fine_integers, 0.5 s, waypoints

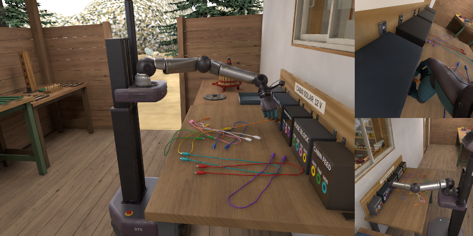R 778 -96 850, 28 0 -96, -1 -100 0, 7, tips 16 31 106, 18 62 108, 6 45 63, -10 43 56, -22 42 51. Base. Camera 474 -1415 1309, -16 93 -32, 99 15 -5
77795,-9616,84951,-31059,119,-4448,709,1626,3146,10578,1796,6223,10823,636,4487,6291,-1009,4269,5587,-2168,4188,5128,0,0,0

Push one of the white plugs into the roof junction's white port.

66371,-14618,86943,-31205,3338,-4763,694,1632,3134,10592,1790,6308,10779,636,4335,7397,-1002,4034,6193,-2099,3853,5805,-2,4,5
